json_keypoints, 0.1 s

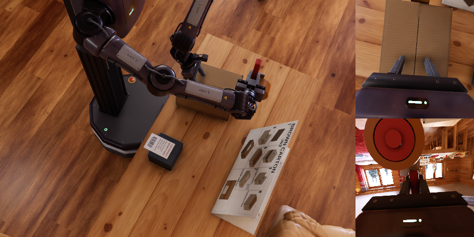R 648 2 277, -4 96 -26, -100 -4 1, 22. L 430 -12 119, 48 2 -88, 5 -100 0, 55. Base. Camera 665 -877 1624, -16 39 -91, 93 38 0
{"right": {"points": [653.3, -113.9, 308.8, 669.2, 2.6, 277.0, 627.3, 0.9, 277.3]}, "left": {"points": [372.3, -15.1, 224.7, 431.6, -49.6, 119.5, 427.8, 25.0, 119.4]}, "base": [0.0, 0.0, 0.000]}

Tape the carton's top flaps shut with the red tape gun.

{"right": {"points": [651.0, -113.2, 317.7, 653.9, 3.0, 286.3, 633.9, 2.1, 287.3]}, "left": {"points": [371.7, -13.6, 218.7, 429.8, -48.3, 112.8, 426.3, 26.5, 112.9]}, "base": [-0.1, 0.1, 0.000]}
